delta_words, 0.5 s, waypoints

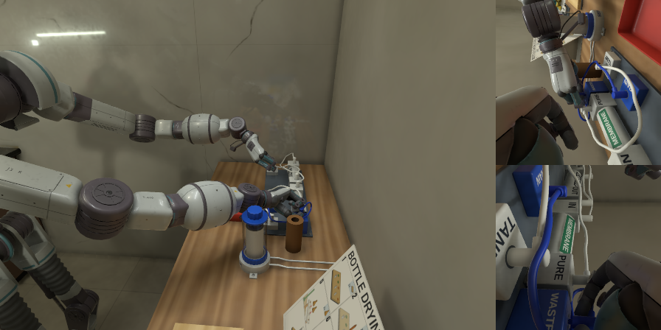R 207 639 890, 83 52 -22, 36 -18 91, 0, tips 23 44 132, 29 71 136, 9 55 79. L 121 565 1144, 81 58 -1, -2 5 100, 13, tips 24 -35 133, 26 -82 135, 9 -54 93. Base. Camera 724, 0 44 90, 100 1 0

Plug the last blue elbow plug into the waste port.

R left 16 up 26 away 1 tipnear 5 tipleft 2 open 11t501492501i497509500m500499513 L right 1t500501500i500501500m500500500 B500500500
